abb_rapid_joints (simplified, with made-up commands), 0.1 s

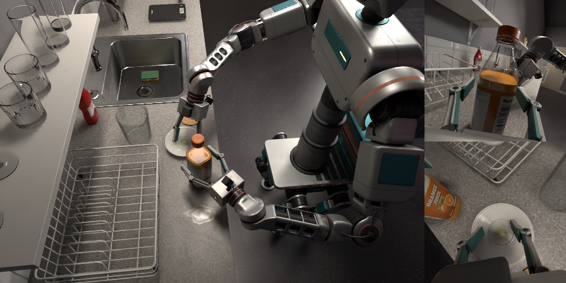R joints 69 0 -70 65 -144 84 163, 659 115 28, 28 38 -88, 80 -60 0, 77. L joints 11 42 -11 98 -70 48 -88, 616 255 112, 59 -81 0, -81 -59 0, 104. Torso joints 337. Camera 620 825 960, -6 -60 -80, -100 9 0
T_ROB_R: MoveAbsJ [69.4,-0.1,-70.0,65.5,-144.4,83.6,162.8], v10, fine, tool0;
T_ROB_R: g_MoveTo 77.1;
T_ROB_L: MoveAbsJ [10.9,41.6,-10.7,98.2,-70.3,48.2,-87.9], v10, fine, tool0;
T_ROB_L: g_MoveTo 103.7;
Set_torso [336.7];

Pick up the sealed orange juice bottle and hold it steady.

T_ROB_R: MoveAbsJ [69.3,-0.3,-70.1,65.3,-144.8,83.5,163.3], v20, fine, tool0;
T_ROB_R: g_MoveTo 76.8;
T_ROB_L: MoveAbsJ [10.8,41.6,-10.7,98.1,-70.3,48.3,-88.0], v10, fine, tool0;
T_ROB_L: g_MoveTo 68.8;
